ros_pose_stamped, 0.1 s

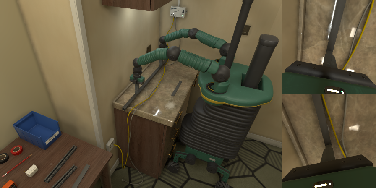R 637 -351 78, 0 1 -100, -100 0 0, 0. L 638 201 88, 0 2 -100, -100 1 0, 0. Base. Camera 77 1329 999, 34 -73 -60, -90 -43 1
right_pose: {position: {x: 0.6375, y: -0.3505, z: 0.0775}, orientation: {x: -0.707, y: 0.707, z: 0.004, w: 0.005}}
right_gripper: {position: 0.0000}
left_pose: {position: {x: 0.6382, y: 0.2012, z: 0.0877}, orientation: {x: -0.705, y: 0.709, z: 0.007, w: 0.009}}
left_gripper: {position: 0.0000}
base: {forward: 0.0000, left: 0.0000, turn_left: 0.000}

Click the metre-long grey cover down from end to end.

right_pose: {position: {x: 0.6377, y: -0.3507, z: 0.0719}, orientation: {x: -0.707, y: 0.708, z: 0.003, w: 0.005}}
left_pose: {position: {x: 0.6382, y: 0.2012, z: 0.0814}, orientation: {x: -0.705, y: 0.709, z: 0.007, w: 0.008}}
base: {forward: 0.0001, left: 0.0002, turn_left: 0.000}
